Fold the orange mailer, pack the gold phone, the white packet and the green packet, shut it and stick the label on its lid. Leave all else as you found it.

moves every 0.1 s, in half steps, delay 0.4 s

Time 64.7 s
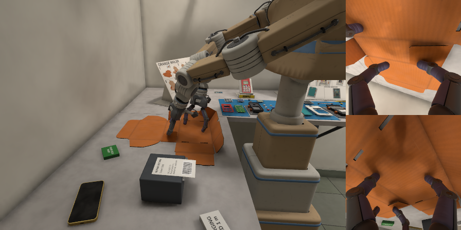C521 R523596459484597484569500427096t500441646i500554646e554506515 L493592447470588536484533407053t500535635i500465637e545510380

L497506461475496501500t500499499i500494502
L497510471471494503500t500496497i500497500
L499508482475496501500t500497499
L501504486479496502500t500498500i500501500
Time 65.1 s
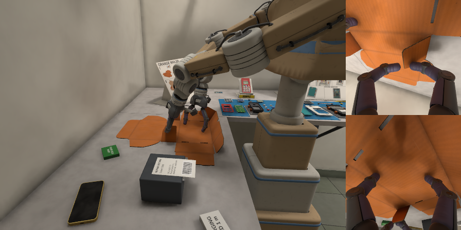C521 R523596459484597484569500427096t500441646i500554646e554506515 L491587438469589534485531406018t500522631i500486629e543507371

L501504486481496503500t500498500
L500502488484498501500
hold
hold
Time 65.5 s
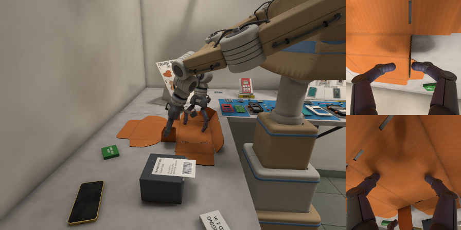C521 R523596459484597484569500427096t500441646i500554646e554506515 L490589431468593517488514402030t500524630i500477630e542505376

hold
hold
hold
Li500501500
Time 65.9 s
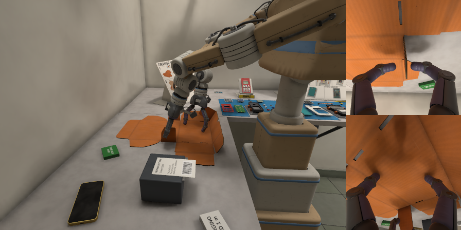C521 R523596459484597484569500427096t500441646i500554646e554506515 L490590428467594507489503401027t500522630i500478631e542504381

Lt500498499i500505498
L502496500500500502500t500496500i500505500
Lt500496500i500505500
Lt500497501i500504501
Lt500497500i500505500
Lt500497500i500505500
Lt500496500i500505500
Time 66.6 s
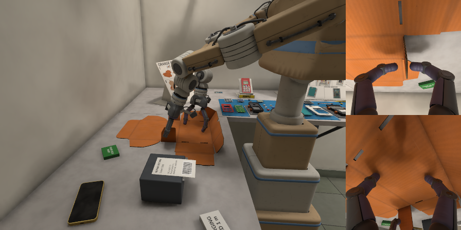C521 R523596459484597484569500427096t500441646i500554646e554506515 L490590428466594507489503401020t500520630i500482630e542504381

Lt500496500i500505500
Lt500496500i500505500
Lt500496500i500505500
Lt500496500i500505500
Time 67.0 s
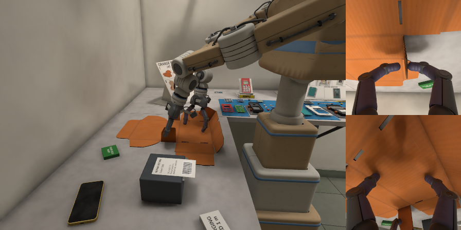C521 R523596459484597484569500427096t500441646i500554646e554506515 L490590428466594507489503401011t500516630i500488630e542504381

Lt500496500
Lt500499499i500503498
Lt500496496i500508494
Lt500493494i500513491
